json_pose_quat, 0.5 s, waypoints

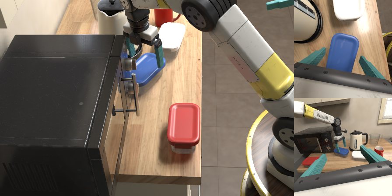R 437 -113 311, 63 75 -23, 78 -62 13, 110. L 674 205 98, 4 -12 -99, -97 -26 -1, 110. Camera -299 918 1016, 60 -43 -68, -63 -77 -7
{"right": {"position": [0.437, -0.113, 0.311], "rotation": [0.226, -0.687, -0.376, -0.580], "gripper": 0.110}, "left": {"position": [0.674, 0.205, 0.098], "rotation": [0.038, 0.792, -0.607, 0.054], "gripper": 0.110}}

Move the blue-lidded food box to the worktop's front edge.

{"right": {"rotation": [0.226, -0.686, -0.376, -0.580]}, "left": {"position": [0.676, 0.199, 0.050], "rotation": [0.038, 0.790, -0.610, 0.053], "gripper": 0.105}}
